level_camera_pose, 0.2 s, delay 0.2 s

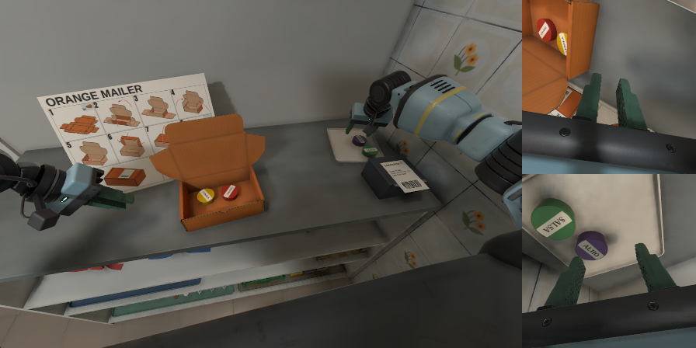R 352 429 588, 7 93 37, -98 0 20, 61. L -324 391 260, 47 84 28, -81 53 -24, 20. Base. Head -12 48. Camera 507, 0 75 67, 100 0 0
R588607397507593537402500520061 L419598315547584528419553476020 B500500500 E500500

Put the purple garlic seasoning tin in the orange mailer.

R597608404509592538403500524061 L419598315547584527419553476020
